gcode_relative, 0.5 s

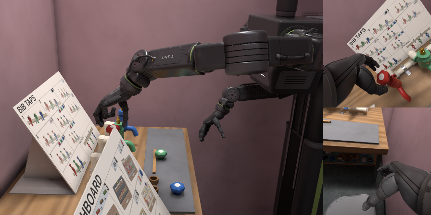R 207 -197 -25, -3 54 -84, 84 -44 -31, 81, tips 13 -10 103, 18 89 104, 3 90 105, -11 90 102, -24 88 86. L 611 170 198, 0 0 -100, -99 11 0, 52, tips 12 -7 105, 20 -72 105, 5 -71 105, -9 -34 51, -18 -33 47. Camera 573 1100 570, -11 -94 -33, -99 10 3

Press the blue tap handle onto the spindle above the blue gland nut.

T2 G91 G1 X-0.4 Y1.0 Z3.7 A0.0 B0.0 C0.0 S50.6
T2 M100 (ring) 0.2 0.3 4.5
T2 M100 (little) 0.9 0.9 0.4
